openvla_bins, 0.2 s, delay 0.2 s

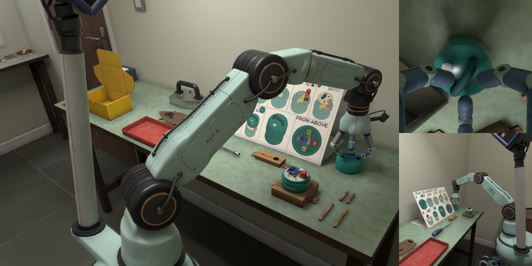R 476 66 1063, 10 86 50, -37 50 -79, 28, tips 0 -22 133, 19 11 132, -19 11 132. Base. Camera 687, -10 -86 -50

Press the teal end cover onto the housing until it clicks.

128 130 129 128 128 128 52 128 128 128 128 128 128 128 128 128 128 128 128
